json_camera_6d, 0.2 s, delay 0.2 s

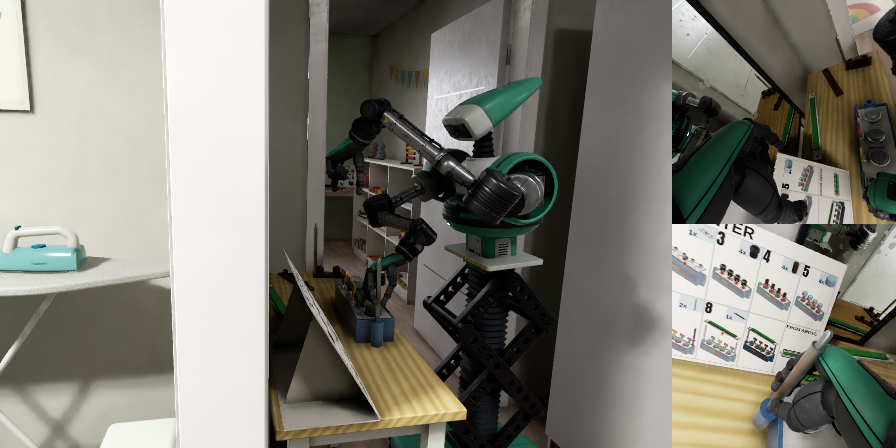R 114 204 1250, -10 99 -10, -99 -9 7, 7, tips 16 34 124, 24 55 126, 5 58 126, -10 43 56, -22 42 51. L 27 -92 1209, -2 98 18, 69 14 -71, 48, tips 15 -4 124, 15 -90 125, 6 -44 74, -10 -41 66, -22 -40 60. Base. Camera 549, 3 -98 -18
{"right": {"position": [0.114, 0.204, 1.250], "rotation": [-0.065, -0.104, -0.993, -0.993, -0.091, 0.074], "gripper": 0.007, "thumb": [0.016, 0.034, 0.124], "index": [0.024, 0.055, 0.126], "middle": [0.005, 0.058, 0.126], "ring": [-0.010, 0.043, 0.056], "little": [-0.022, 0.042, 0.051]}, "left": {"position": [0.027, -0.092, 1.209], "rotation": [0.723, -0.105, 0.683, 0.691, 0.144, -0.709], "gripper": 0.048, "thumb": [0.015, -0.004, 0.124], "index": [0.015, -0.090, 0.125], "middle": [0.006, -0.044, 0.074], "ring": [-0.010, -0.041, 0.066], "little": [-0.022, -0.040, 0.060]}, "base": [0.000, 0.000, 0.000]}

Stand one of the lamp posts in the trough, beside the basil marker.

{"right": {"position": [0.116, 0.197, 1.261], "rotation": [-0.065, -0.102, -0.993, -0.993, -0.091, 0.074], "gripper": 0.046, "thumb": [0.015, 0.014, 0.124], "index": [0.024, 0.081, 0.125], "middle": [0.006, 0.078, 0.126], "ring": [-0.010, 0.042, 0.061], "little": [-0.022, 0.039, 0.055]}, "left": {"position": [0.027, -0.092, 1.209], "rotation": [0.723, -0.105, 0.683, 0.691, 0.144, -0.709], "gripper": 0.048, "thumb": [0.015, -0.004, 0.124], "index": [0.015, -0.090, 0.125], "middle": [0.006, -0.044, 0.074], "ring": [-0.010, -0.041, 0.066], "little": [-0.021, -0.040, 0.060]}, "base": [0.000, 0.000, 0.000]}
